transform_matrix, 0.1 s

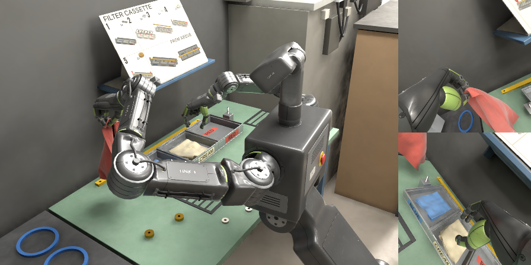R 466 -186 184, 14 5 -99, 93 33 15, 40, tips 15 20 125, 24 75 126, 6 74 126, -10 40 66, -22 39 60. L 541 198 353, 34 1 -94, -94 -1 -34, 0, tips 16 -43 122, 24 -57 124, 5 -56 124, -10 -43 56, -22 -42 51. Base. Camera -305 994 915, 47 -74 -48, -86 -52 -5
right matrix: -0.335 0.932 0.137 0.466 0.942 0.332 0.047 -0.186 -0.001 0.145 -0.989 0.184; gripper: 0.040; thumb: 0.015 0.020 0.125; index: 0.024 0.075 0.126; middle: 0.006 0.074 0.126; ring: -0.010 0.040 0.066; little: -0.022 0.039 0.060
left matrix: 0.008 -0.942 0.335 0.541 -1.000 -0.006 0.008 0.198 -0.005 -0.335 -0.942 0.353; gripper: 0.000; thumb: 0.016 -0.043 0.122; index: 0.024 -0.057 0.124; middle: 0.005 -0.056 0.124; ring: -0.010 -0.043 0.056; little: -0.022 -0.042 0.051
base: 0.000 0.000 0.000

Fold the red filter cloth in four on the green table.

right matrix: -0.335 0.932 0.137 0.466 0.942 0.332 0.048 -0.186 -0.001 0.146 -0.989 0.184; little: -0.021 0.039 0.060
left matrix: 0.008 -0.942 0.336 0.541 -1.000 -0.005 0.008 0.198 -0.006 -0.336 -0.942 0.353; thumb: 0.018 -0.064 0.112; index: 0.022 -0.046 0.120; middle: 0.005 -0.045 0.119; ring: -0.011 -0.042 0.056; little: -0.021 -0.042 0.051
